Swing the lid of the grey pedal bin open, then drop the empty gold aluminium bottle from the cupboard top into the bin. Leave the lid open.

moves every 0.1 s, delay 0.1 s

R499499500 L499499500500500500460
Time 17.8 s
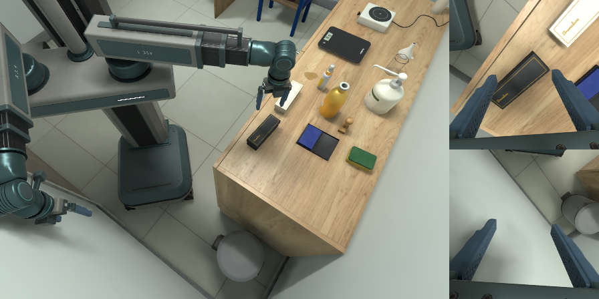C566 R379690280500600500599500516080e369628303 L539690379500600500599500515080e514628383

R500499502 L498499487500497499460
R501499505500499500500 L495499466501493497460
R501499506 L492498452502490495500
R501499506500499500500 L490498449501489495460
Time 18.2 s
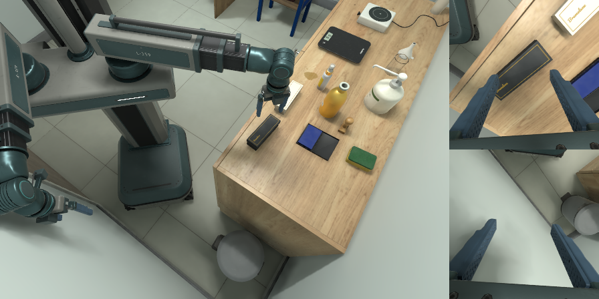C566 R380690281499600500599501516080e370628304 L537690369503600502597497522067e512628377

R502499506500499500500 L488498450500489495460
R502499507500498500500 L485498451499489495460
R501499507 L483498451498489495469
R501499507500499499500 L481497452497490495500
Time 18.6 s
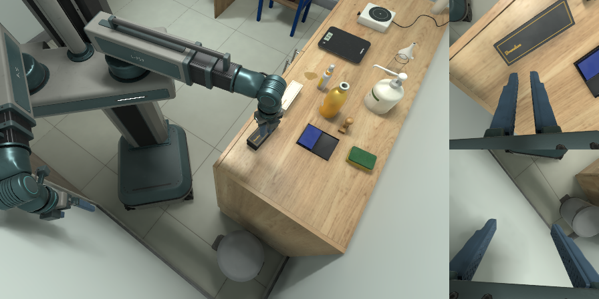C566 R381690284499600500598501518080e371628306 L532690350509600503593490536017e504628359

R502499507500499499500 L479497453497490495500
R502499507500499500500 L476497454496490495500
R501499507500499500500 L474497455496490495500
R501499507500498500500 L473497457495490495500
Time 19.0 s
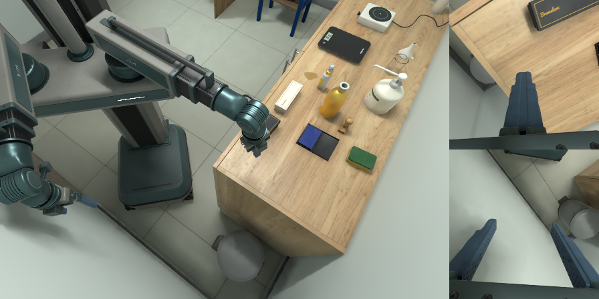C566 R382690287500600500598500520080e371628309 L522690327518598501584485552000e493628344

R501499506 L471497458494490496500
R501499506500499500500 L469497459494490496500
R501499507500499500500 L467496460493491496500
R502499507500499500500 L465496461492491497500
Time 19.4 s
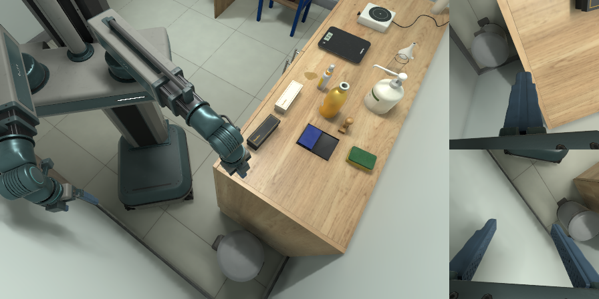C566 R383690289499600500598500522080e372628311 L509689309524597497574484565000e479628331

R502499507500499500500 L463496463492491498500
R501499507500498500500 L462496464492491498500
R501499507 L460496466492491498500
R501499507500499499500 L458496469491492499500
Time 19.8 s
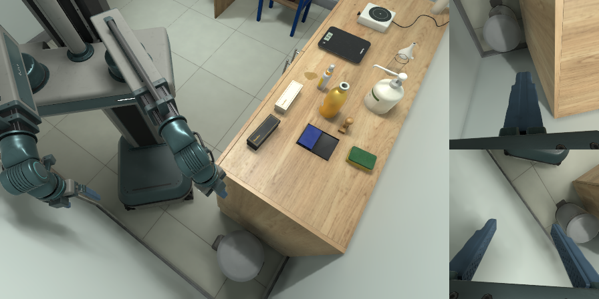C566 R384690292499600500597501524080e372628314 L492687293529595489564489576000e464628322

R501499507500499499500 L457496470490492500500
R501499508500499500500 L456496472490492500500
R501499506500499500500 L467496480493494500500
L485498492
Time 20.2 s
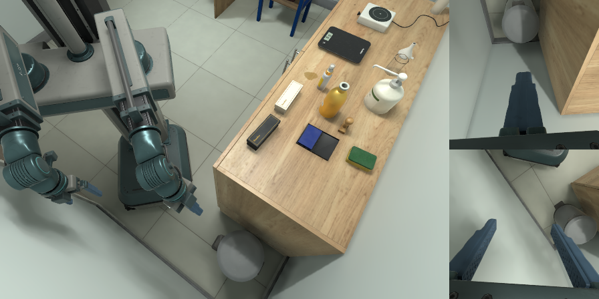C566 R384691295500600500597500525080e372628317 L474686280532593480554499584000e448628317

L498499499499500501500
L501499501
hold
hold
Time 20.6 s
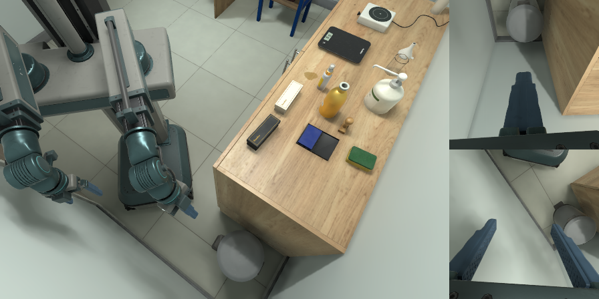C566 R384691295500600500597500526080e372628317 L472686279532593479553501585000e445628316

hold
L499498502
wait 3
L500499500
R499502501 L500501501
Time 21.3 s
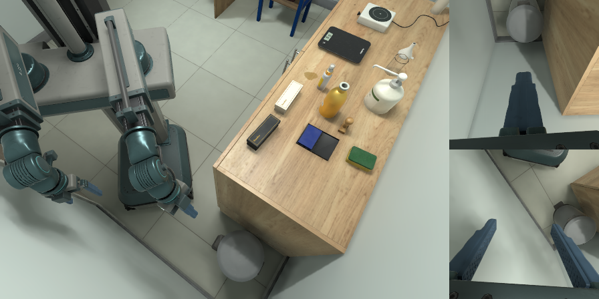C566 R384690295500600500597500526080e372628317 L472686279532593479553501585000e445628316

R499506501e500507500 L500506501e500507500
R500510501e501511500 L499510501e500511500
R500514501e501515500 L499514500e500515500
R500518500e500519500 L500518501e500519499
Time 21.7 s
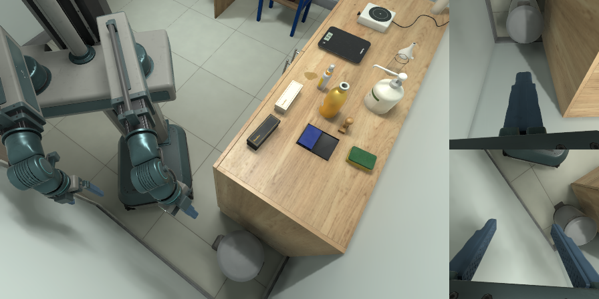C566 R384694295500600500597500526080e372630317 L472689279531593479553501585000e445630316

R499523500e500521499 L500522501e501521499
R499526501e500522500 L499526501e502522498
R500528501e500522500 L499528500e503522497
R500527501e501522500 L500526500e501522498
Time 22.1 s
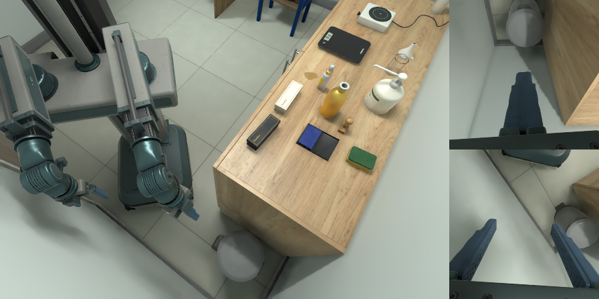C566 R384703295500600500597500526080e372639317 L472699279530593480553501585000e445639316

R500527501e500522500 L500526501e501522500
R499527501e500522500 L499525501e500522500
R499528500e500522500 L499526501e500522499
R500528500e500522499 L500526501e501522499
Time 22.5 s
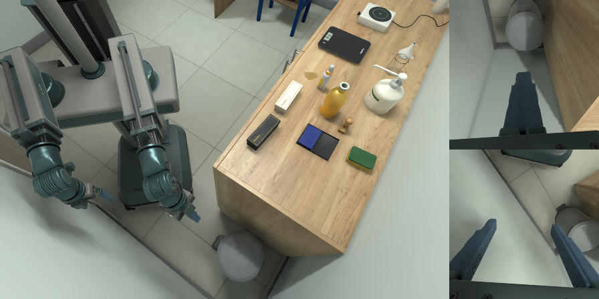C566 R384713295500600500597500526080e372649317 L472709279530593480553501585000e446649316

R500528501e501522500 L500526501e501522499
R500528501e500522500 L500526500e500522499
R499528501e500522500 L499526500e500522499
R499528500e500522500 L499526501e500522500
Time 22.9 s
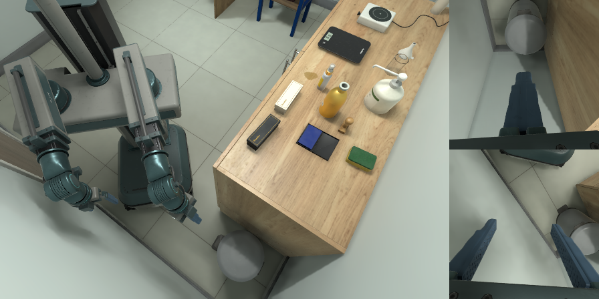C566 R384723295500600500597500526080e372659317 L472719279530593480553501585000e446659316

R499528500e500522500 L500526501e500522500
R500527501e501522500 L500525501e500522500
R500527501e501522500 L500525501e500522500
R500528501e500522500 L499526501e500522499
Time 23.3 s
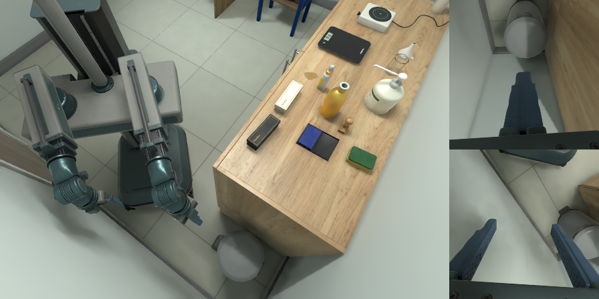C566 R384733295500600500597500526080e372669317 L472729279530593480553501585000e446669316

R500527500e500522500 L499525500e500522499
R500527500e500522500 L500525500e500522499
R499528501e500522500 L500526501e501522499
R499527501e500522500 L500525501e501522500
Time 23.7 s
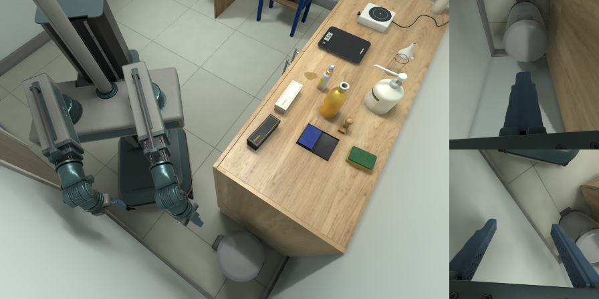C566 R384743295500600500597500526080e372679317 L472739279530593480553501585000e445679316

R499527501e500522500 L499526501e500522499
R500528500e501522500 L499526500e500522499
R500526500e501522500 L500524500e500522500
R500523501e500522500 L500521500e498522501
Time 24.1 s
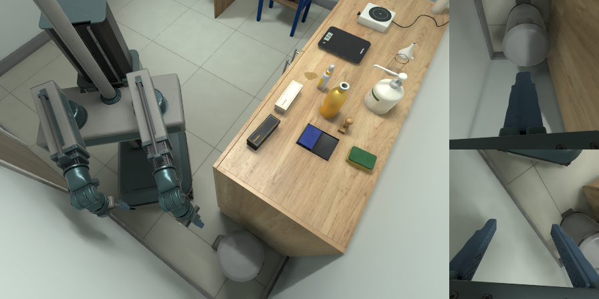C566 R384753295500600500597500526080e372689317 L472749279530593480553501585000e446689316

R500518501e500519500 L499516501e497519502
R500511501e500512500 L499510501e499512501
R499504500e500505500 L500504501e500505500
hold
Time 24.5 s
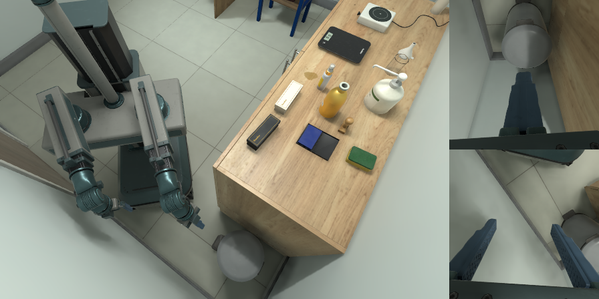C566 R384760295500600500597500526080e372697317 L472756279532593479553501585000e445697316

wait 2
R500500501
R500503501e501504500 L500502500e500504500
R500508501e501509500 L500507500e500509500
R500512500e500513500 L499512501e500513500
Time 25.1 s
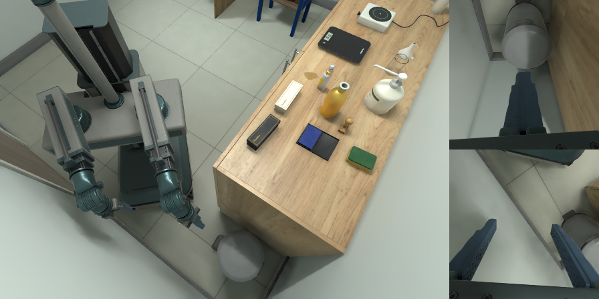C566 R384761295500600500597500526080e372698317 L472756279532593479553501585000e445698316

R500516500e500517500 L499516501e500517500
R499520501e500520500 L500520500e500520499
R499524501e500522500 L500524500e501522498
R500527500e500522500 L500527501e503522498
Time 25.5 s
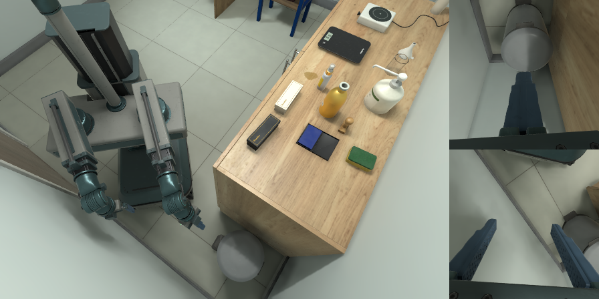C566 R384768295500600500597500526080e372705317 L472764279532593479553501585000e445705316

R500528500e501522499 L500527501e503522498
R500527501e500522500 L499525500e501522499
R500527501e500522500 L499526500e500522499
R500527500e500522500 L500525501e500522500
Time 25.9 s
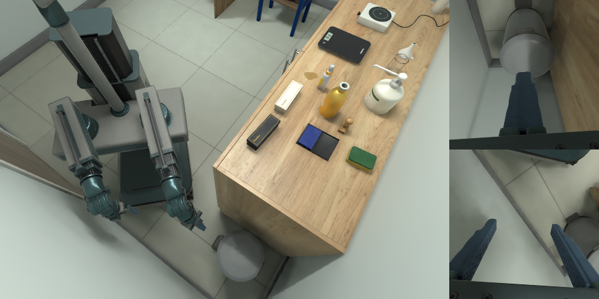C566 R384778295500600500597500526080e372715317 L472774279530593480553501585000e446715316

R499528500e500522500 L500526501e501522499
R499528501e500522500 L500526501e501522499
R500528501e500522500 L500526500e501522499
R500528500e501522500 L500526500e500522499
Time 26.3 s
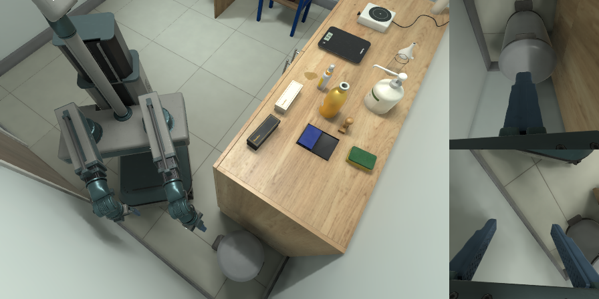C566 R384788295500600500597500526080e372725317 L472784280530593480553501585000e446725316

R500528500e500522499 L499526500e500522499
R500528500e500522500 L499526501e500522500
R500528501e500522500 L500526501e500522500
R499528501e500522500 L500526500e500522500
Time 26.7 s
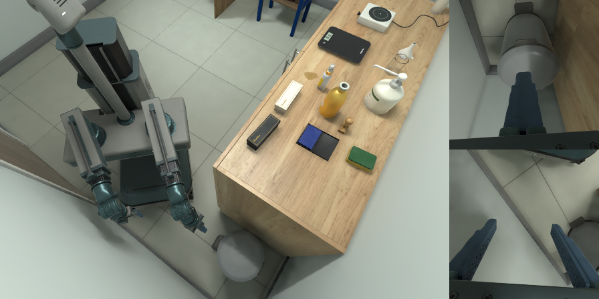C566 R384798295500600500597500526080e372735317 L472794279530593480553501585000e446735316

R499527500e500522500 L500525500e500522499
R500528500e500522499 L500526500e500522500
R500528500e501522500 L499526501e500522499
R500528501e500522500 L499526501e500522500
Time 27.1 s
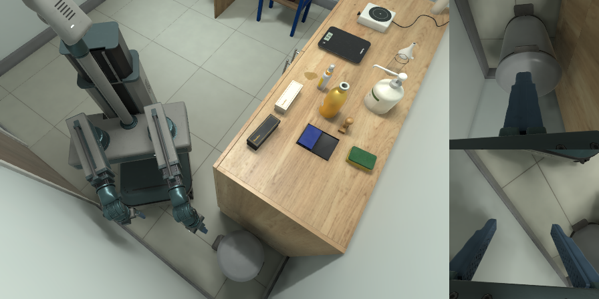C566 R384807295500600500597500526080e372745317 L472803279530593480553501585000e446745316

R500527501e500522500 L500525500e500522500
R500527500e500522500 L500525500e500522499
R500527500e500522499 L500525500e500522500
R499526500e500522500 L500525501e500522500
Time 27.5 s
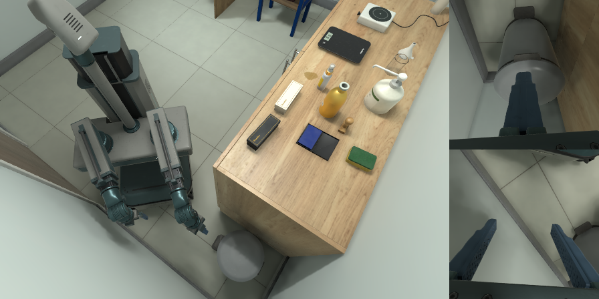C566 R384818295500600500597500526080e372755317 L472814279530593480553501585000e446755316

R499524501e500522500 L500523501e499522501
R500520500e500521500 L500519500e497521502
R500514500e501515500 L499513500e498515501
R500507500e501508500 L499507500e499508501
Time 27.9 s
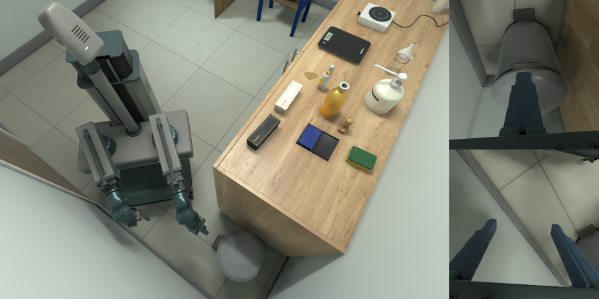C566 R384828295500600500597500526080e372765317 L472824279531593479553501585000e445765316

R500502501
hold
hold
hold
